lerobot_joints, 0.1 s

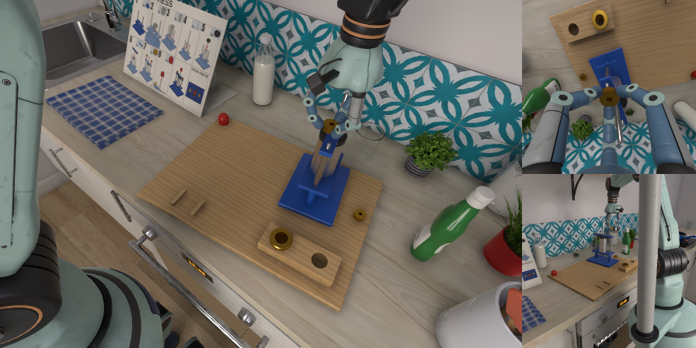R joints 22 16 84 3 75 -76, 463 -183 281, 0 0 -100, 61 80 0, 24, tips 0 -19 146, 18 10 147, -17 10 146. Torso joints 300. Base. Camera 72 -300 590, 54 36 -77, 60 -80 5
{"j1.pos": 22.4, "j2.pos": 15.5, "j3.pos": 83.6, "j4.pos": 2.6, "j5.pos": 75.4, "j6.pos": -75.6, "grip.pos": 17, "thumb_x.pos": 0.0, "thumb_y.pos": -19.3, "thumb_z.pos": 146.1, "index_x.pos": 17.7, "index_y.pos": 10.2, "index_z.pos": 146.6, "middle_x.pos": -17.3, "middle_y.pos": 10.3, "middle_z.pos": 146.3, "t1.pos": 300.4, "forward.pos": 0.0, "left.pos": 0.0, "turn_left.pos": 0.0}

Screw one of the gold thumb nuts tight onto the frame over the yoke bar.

{"j1.pos": 22.6, "j2.pos": 16.5, "j3.pos": 83.1, "j4.pos": 2.3, "j5.pos": 74.6, "j6.pos": -79.4, "grip.pos": 7, "thumb_x.pos": 0.0, "thumb_y.pos": -9.0, "thumb_z.pos": 141.4, "index_x.pos": 2.7, "index_y.pos": 3.2, "index_z.pos": 139.6, "middle_x.pos": -3.6, "middle_y.pos": 2.5, "middle_z.pos": 139.4, "t1.pos": 300.4, "forward.pos": -0.1, "left.pos": 0.1, "turn_left.pos": 0.0}
